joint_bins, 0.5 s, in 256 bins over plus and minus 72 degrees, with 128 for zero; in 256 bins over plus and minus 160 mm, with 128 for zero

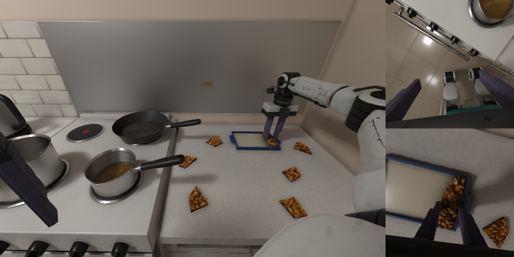R joints 117 80 -122 51 -82 88 5, 368 -711 35, 1 0 -100, -57 -82 -1, 37. L joints 129 30 -96 105 -54 95 -105, 361 95 229, 0 0 -100, 0 -100 0, 128. Torso joints 324. Base. Head -39 32. Camera 139 -57 445, 66 -54 -53, -63 -78 0

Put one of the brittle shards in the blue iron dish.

127 129 128 128 129 127 127 96 128 128 128 128 128 128 128 255 128 128 128 128 128 128
